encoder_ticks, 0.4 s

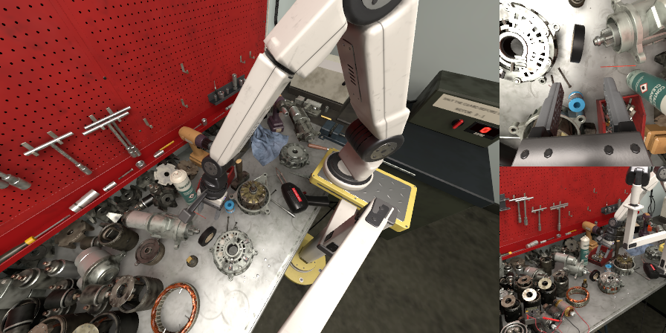R joints -48 29 121 40 17 -96, 373 342 166, 6 34 -94, 95 27 16, 44. Camera 156 421 639, 38 -48 -79, -79 -62 0
1503,2372,3427,2498,2237,951,44

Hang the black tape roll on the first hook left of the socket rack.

1501,2468,3380,2574,2233,1049,44
